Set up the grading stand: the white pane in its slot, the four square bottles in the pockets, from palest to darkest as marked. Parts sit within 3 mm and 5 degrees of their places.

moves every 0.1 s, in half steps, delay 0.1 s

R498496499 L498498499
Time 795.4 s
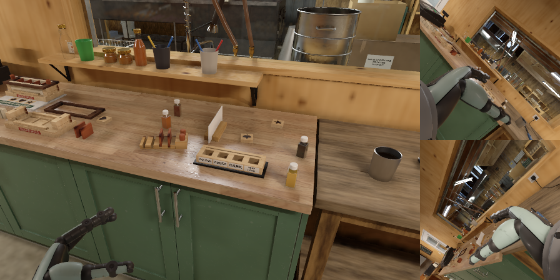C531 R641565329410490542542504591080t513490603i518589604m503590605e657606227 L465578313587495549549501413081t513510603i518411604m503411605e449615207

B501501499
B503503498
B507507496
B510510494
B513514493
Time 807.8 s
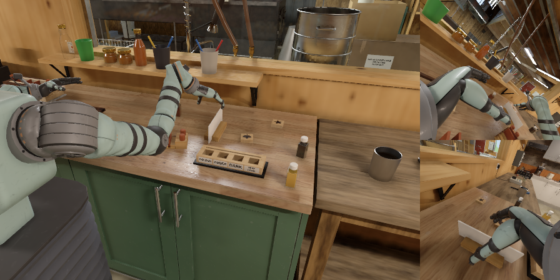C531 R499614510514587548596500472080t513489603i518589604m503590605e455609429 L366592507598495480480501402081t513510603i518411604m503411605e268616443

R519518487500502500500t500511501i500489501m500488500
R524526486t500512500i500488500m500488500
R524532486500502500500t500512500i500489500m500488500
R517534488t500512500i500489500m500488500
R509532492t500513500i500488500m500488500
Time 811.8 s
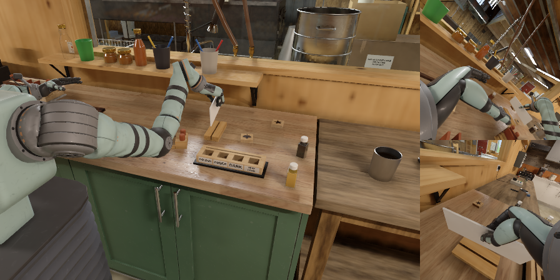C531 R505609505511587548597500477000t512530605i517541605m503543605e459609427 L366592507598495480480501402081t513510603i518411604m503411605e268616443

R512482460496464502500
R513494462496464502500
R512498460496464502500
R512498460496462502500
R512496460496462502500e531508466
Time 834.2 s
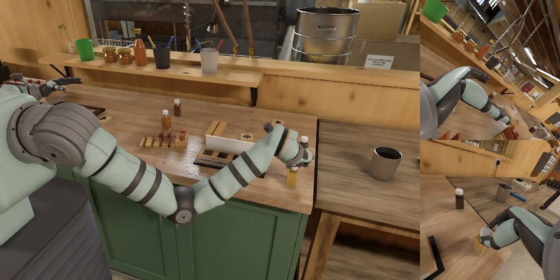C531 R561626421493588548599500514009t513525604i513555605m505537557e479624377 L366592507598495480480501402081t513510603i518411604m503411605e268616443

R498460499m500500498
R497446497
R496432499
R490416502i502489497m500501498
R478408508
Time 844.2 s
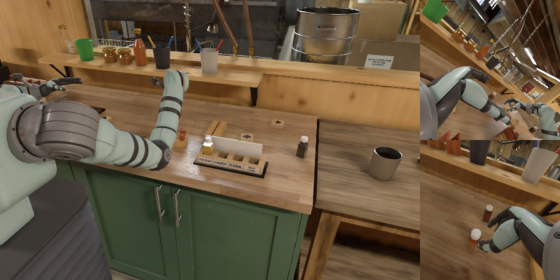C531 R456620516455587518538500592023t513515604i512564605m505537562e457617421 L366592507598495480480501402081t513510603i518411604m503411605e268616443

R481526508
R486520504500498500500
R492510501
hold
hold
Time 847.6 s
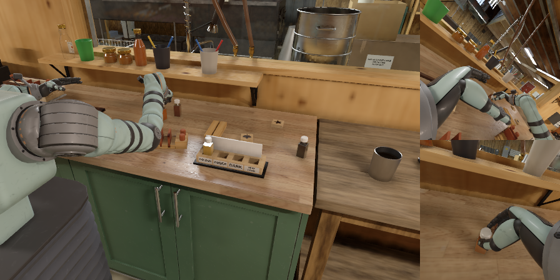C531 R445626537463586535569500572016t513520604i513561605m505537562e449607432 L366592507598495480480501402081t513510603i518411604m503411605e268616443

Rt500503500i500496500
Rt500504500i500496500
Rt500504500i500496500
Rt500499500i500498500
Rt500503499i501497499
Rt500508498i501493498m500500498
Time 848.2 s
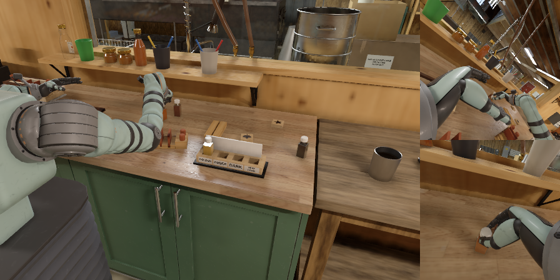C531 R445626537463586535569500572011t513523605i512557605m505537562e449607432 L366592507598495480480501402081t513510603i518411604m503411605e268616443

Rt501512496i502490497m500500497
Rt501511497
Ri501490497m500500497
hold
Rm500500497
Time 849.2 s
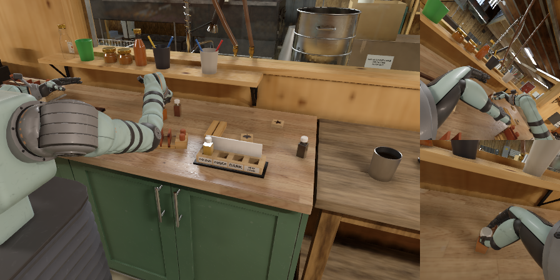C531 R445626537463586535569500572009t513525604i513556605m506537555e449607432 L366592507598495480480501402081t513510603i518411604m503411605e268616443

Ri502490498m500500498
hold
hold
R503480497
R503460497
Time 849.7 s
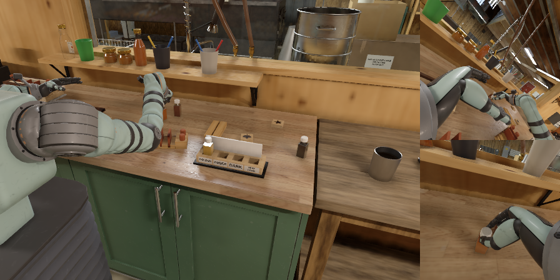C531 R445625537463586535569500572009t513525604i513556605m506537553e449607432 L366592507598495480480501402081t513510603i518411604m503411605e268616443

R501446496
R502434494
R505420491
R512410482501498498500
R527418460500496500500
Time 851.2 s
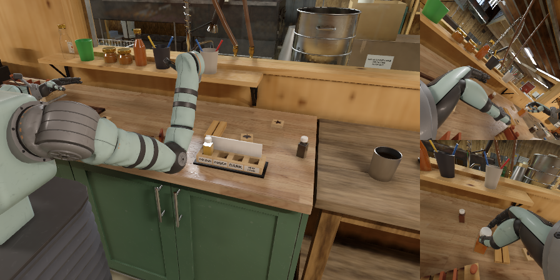C531 R478597494458586530556499583009t514524604i513555605m506538553e470614414 L366592507598495480480501402081t513510603i518411604m503411605e268616443

R568498413498490499500e541504443
R568498413500490500500e537502442
R566498412499490502500e536498439
R565498411497490500500e536494439
R565500414499490502500t500510497e532494441
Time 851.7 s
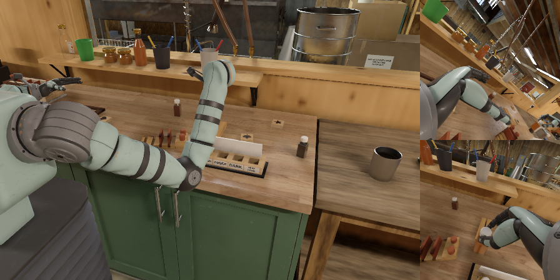C531 R496597470455586526549499587009t514524605i513555605m506538553e481615397 L366592507598495480480501402081t513510603i518411604m503411605e268616443

R561512418499490502500e521498445
R554528428498492499500
R535546451498494499500
R519558474
R507552488e473530501
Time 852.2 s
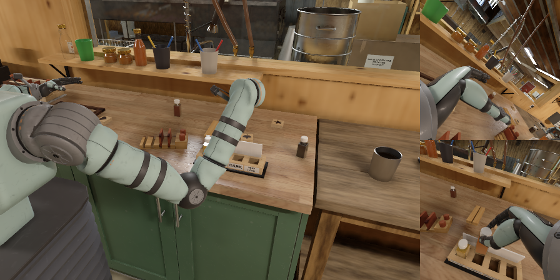C531 R510606452454586522542499591009t513524604i513555605m506538553e484617383 L366592506598495480480501402081t513510603i518411604m503411605e268616443

R501538496
R498518499
hold
hold
hold
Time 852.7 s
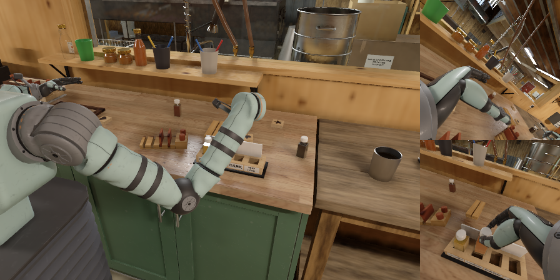C531 R511613451454586522542500591009t513524604i513555605m506538553e480622383 L366592507598495480480501402081t513510603i518411604m503411605e268616443

hold
hold
hold
R497496497
R496496499
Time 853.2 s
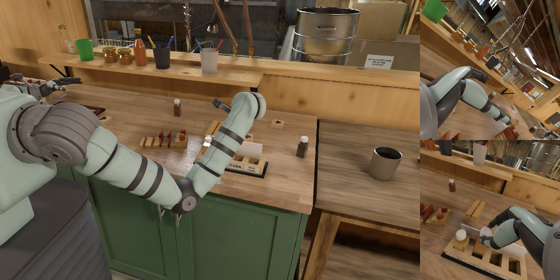C531 R511613451454586522542500591009t513524604i513555605m506538553e480622383 L366592507598495480480501402081t513510603i518411604m503411605e268616443

hold
hold
hold
R497498497
R495502496500502500500
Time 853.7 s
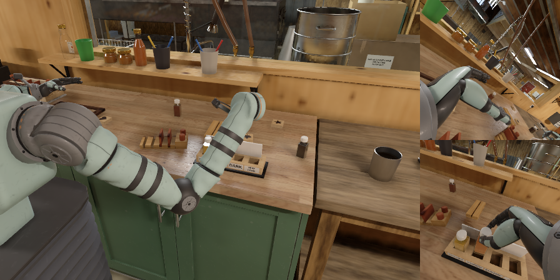C531 R510613451454586522542500591009t513524604i513555605m506538553e480622383 L366592507598495480480501402081t513510603i518411604m503411605e268616443

R495506496501504498500
R494506498501506498500
R494506498
R495508496500504500500
R498508496
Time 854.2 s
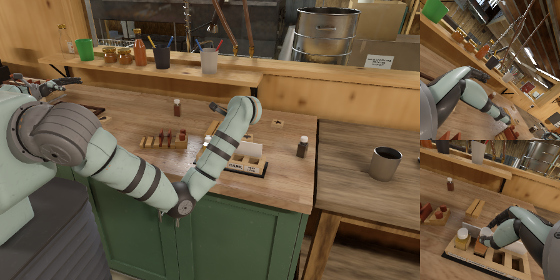C531 R509616451455586524546499589009t513524604i513555605m506538553e477625383 L366592507598495480480501402081t513510603i518411604m503411605e268616443

R498508499
R498506499
R498508499e490506510
R498496499
hold
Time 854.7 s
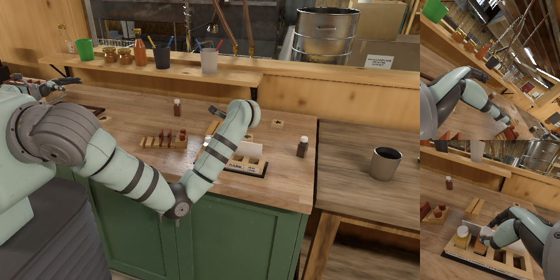C531 R509618451455586524546499589009t514525604i513555605m506538553e475626383 L366592506598495480480501402081t513510603i518411604m503411605e268616443

hold
hold
hold
hold
R500488497
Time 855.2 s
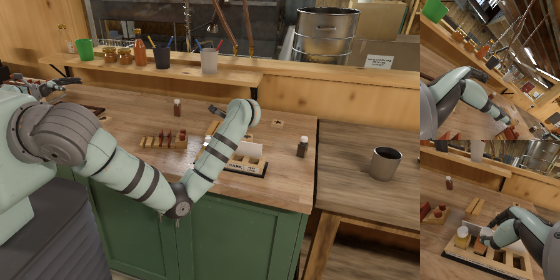C531 R509617451455586524546499589009t514525604i513555605m506538553e475626383 L366592507598495480480501402081t513510603i518411604m503411605e268616443

R500478497
R498476499
R497480497
R497486497
hold
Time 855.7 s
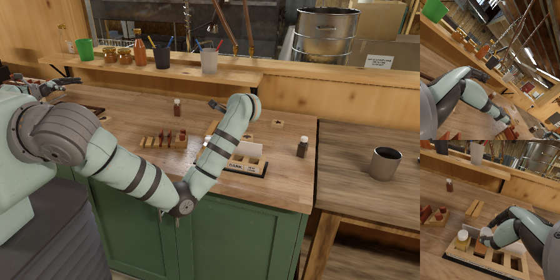C531 R509613451455586524546499589009t514525604i513555605m506538553e478624382 L366592507598495480480501402081t513510603i518411604m503411605e268616443

R498496499
hold
hold
R500498497
R500504497501500498500
R500508497
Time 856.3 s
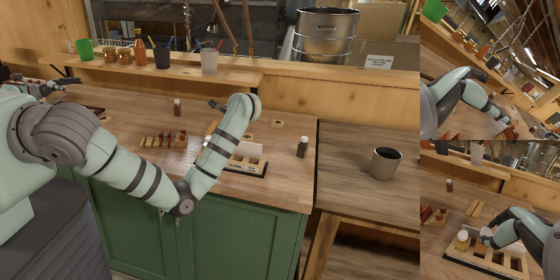C531 R509613451455586524546499589009t514525604i513555605m506538553e478624382 L366592507598495480480501402081t513510603i518411604m503411605e268616443

R500506497501502498500
R500506497
R500508497501502498500
R500508497
R498506499
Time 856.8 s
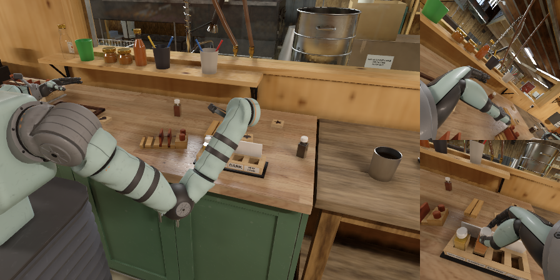C531 R510617451457586526547498588009t514525604i513555605m506538553e476626382 L366592507598495480480501402081t513510603i518411604m503411605e268616443

R498506499
R498506499
R498506499
R498506499
R498506499
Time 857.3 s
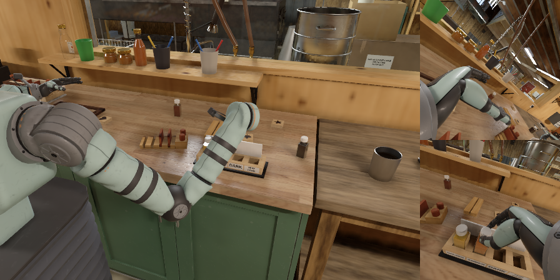C531 R510619451457586526548498588009t514525604i513555605m506538553e474627382 L366592507598495480480501402081t513510603i518411604m503411605e268616443

R500506497
R500506497
R497506497
R497506497
R498502499
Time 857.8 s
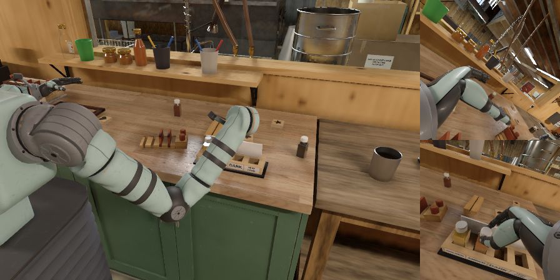C531 R510622451457586526548498588009t514525604i513555605m506538553e472628382 L366592507598495480480501402081t513510603i518411604m503411605e268616443

hold
hold
Rt500509498
Rt500504499i500496499
Rt500499500i500501500
hold
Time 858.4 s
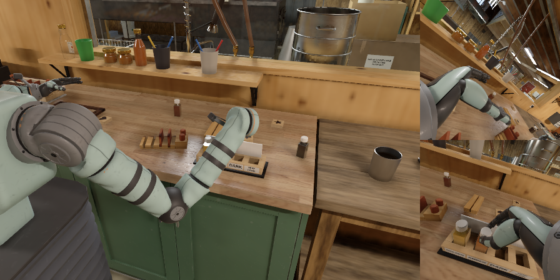C531 R510623451457586526548498588010t513524604i513555605m506538553e472629382 L366592507598495480480501402081t513510603i518411604m503411605e268616443

Rt500499500i500502500
Rt500498500i500502500
Ri500502500
R500498497
Rt500497500m500499504
R498498499m500498506
Rm500499506
Ri500501500m500500505
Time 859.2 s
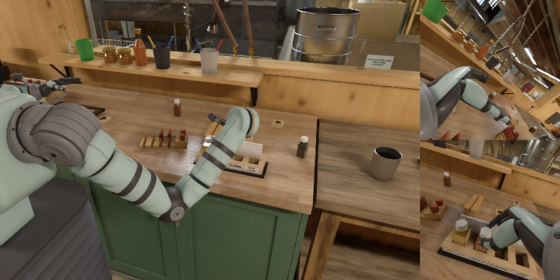C531 R510623451457586526548498588015t513520604i513559605m506537556e472629382 L366592507598495480480501402081t513510603i518411604m503411605e268616443

Rt500499500m500500504
hold
R500482497
R498462499e517486504
R495440503e528476507
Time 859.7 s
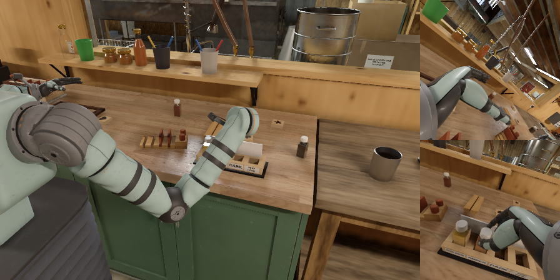C531 R510621451457587526548498588017t513519604i513560605m506536562e474627382 L366592507598495480480501402081t513510603i518411604m503411605e268616443

R492424509t500498500i500501500e538464508
R483428530502504501500t500496500i500504500e532466521
R470442556502508501500e514474543
R461468576502510501500e493486559
R455492587502510501500e471498567
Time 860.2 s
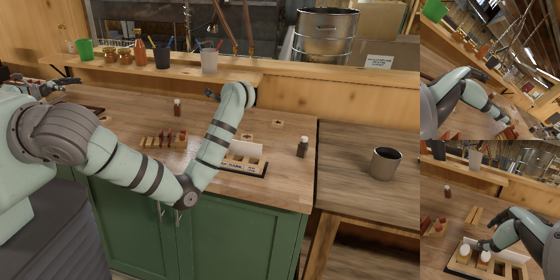C531 R506605458457586527550498586021t513516604i513563605m506536562e480620387 L366592506598495480480501402081t513510603i518411604m503411605e268616443

R452506590502512501500e460504568
R451510592500512500500e457502566
R451510592500512500500
R453510593502514501500
R454510591503514500500
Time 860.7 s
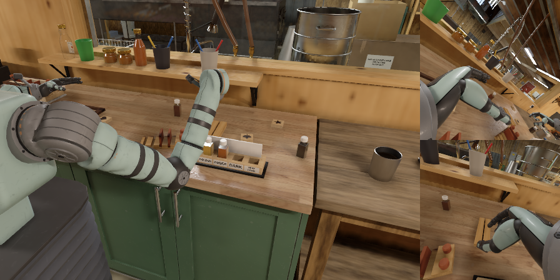C531 R494606484459586531559499581023t513515604i513564605m506536562e471620405 L366592507598495480480501402081t513510603i518411604m503411605e268616443

R452512590503512500500
R451512592502512501500
R453510593502512501500
R454510591501512498500
R454512591501514498500
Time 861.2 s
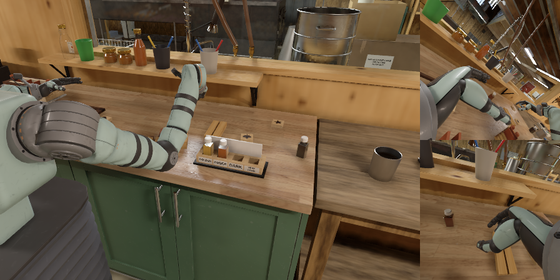C531 R481610511462585536568500573023t513515604i513564605m506536562e462614420 L366592507598495480480501402081t513510603i518411604m503411605e268616443

R455512587502512501500
R460508578502510501500
R469506560503510500500
R478504539
R488502518
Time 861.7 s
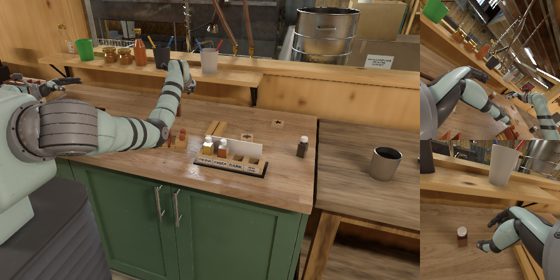C531 R470613534465585539575500566023t513515604i513564605m506536562e454603432 L366592507598495480480501402081t513510603i518411604m503411605e268616443

R496500505500502500500
hold
hold
hold
hold
R501498496
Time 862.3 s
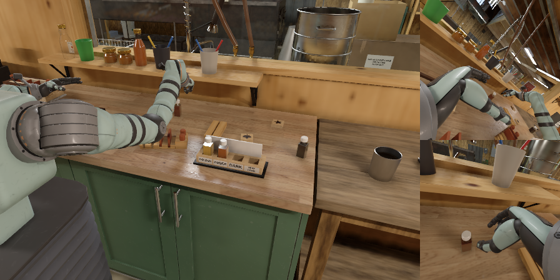C531 R469614537466585540576500565023t513515604i513564605m506536562e453601434 L366592507598495480480501402081t513510603i518411604m503411605e268616443

R504498495
hold
hold
R492506506
R485516516501502498500
R479524522
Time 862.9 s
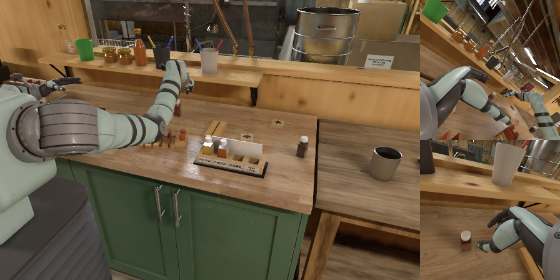C531 R468615538466585540576500565023t513515604i513564605m506536562e452600435 L366592507598495480480501402081t513510603i518411604m503411605e268616443

R477528525500502500500
R477528522
R480528518502502501500
R487524513
R492518509
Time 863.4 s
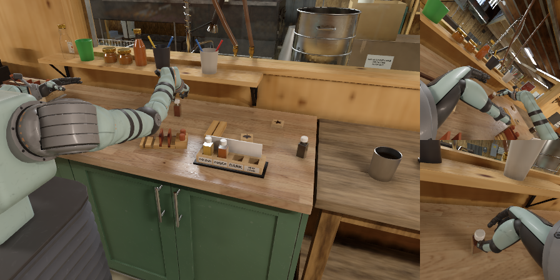C531 R463623544467585541577500563023t513515604i513564605m506536562e449597438 L366592507598495480480501402081t513510603i518411604m503411605e268616443

R496508502
hold
hold
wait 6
Rt500506500i500495500
hold
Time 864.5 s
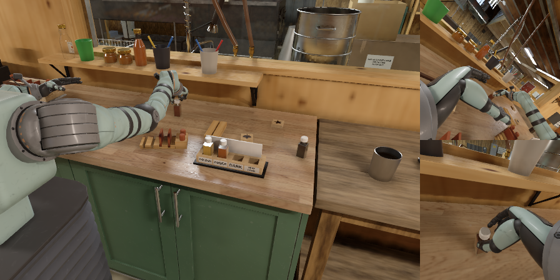C531 R462626546467585541578500563023t513515604i513564605m506536562e448595439 L366592507598495480480501402081t513510603i518411604m503411605e268616443

hold
Rt500504500i500496500
Rt500504500i500496500
Ri500496500
Rt500504500i500496500
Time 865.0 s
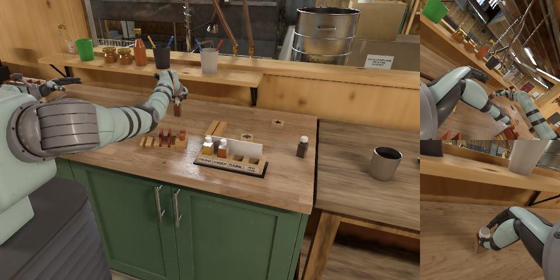C531 R462626546467585541578500563013t513522604i513558605m506536562e448595439 L366592507598495480480501402081t513510603i518411604m503411605e268616443

Rt500499500i500495500
R501496496t500503499i500497499
Rt500507498i501493498m500500498
Rt501511497i501492497m500500497
hold
Rt501511498i501491498m500500497
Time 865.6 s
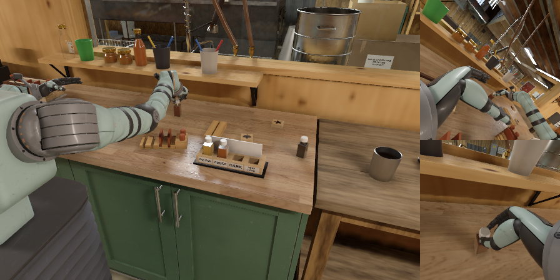C531 R462626546467585541578500563009t513524604i513555605m506536560e448595439 L366592507598495480480501402081t513510603i518411604m503411605e268616443

Rm500500497
hold
Rt501510497i502490497m500500497
hold
R499488494
